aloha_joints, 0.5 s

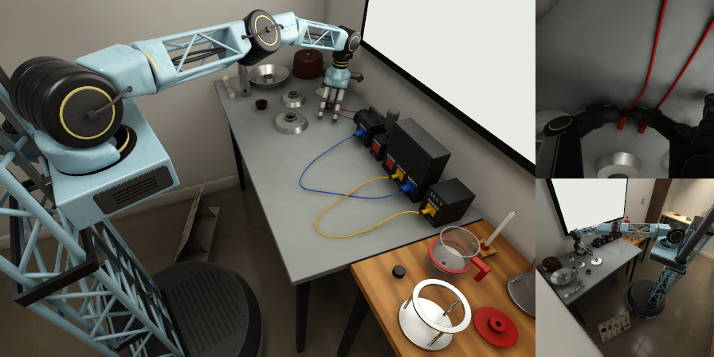R joints -22 93 -34 23 -139 -73 -34, 938 255 804, -9 4 -100, -76 -64 4, 13, tips 0 -19 157, 30 125 157, 0 17 160, -30 123 158. Torso joints 646. Base. Camera 119 -599 1562, 33 61 -72, 84 -54 -6
[-0.376, 1.627, -0.602, 0.408, -2.427, -1.266, -0.586, 0.08, 0.000, -0.019, 0.157, 0.030, 0.125, 0.157, 0.000, 0.017, 0.160, -0.030, 0.123, 0.158, 0.646, 0.000, 0.000, 0.000]

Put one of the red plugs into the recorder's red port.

[-0.374, 1.632, -0.602, 0.400, -2.428, -1.270, -0.582, 0.00, 0.000, -0.015, 0.158, 0.030, 0.126, 0.156, 0.000, 0.008, 0.160, -0.030, 0.126, 0.156, 0.645, 0.000, 0.000, 0.000]
